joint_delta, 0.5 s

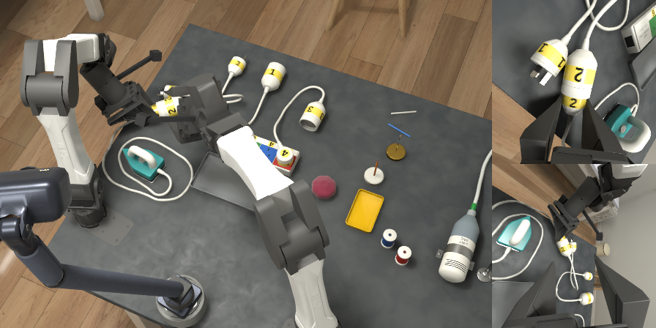R joints 60 21 88 18 87 105, 298 217 189, 35 72 -60, 52 39 76, 68. L joints -29 14 121 58 63 111, 348 332 25, 4 -49 -87, -61 -70 37, 36. Camera -251 -406 1346, 39 31 -87, 54 -84 -5

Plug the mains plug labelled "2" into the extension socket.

L499500501496499505511
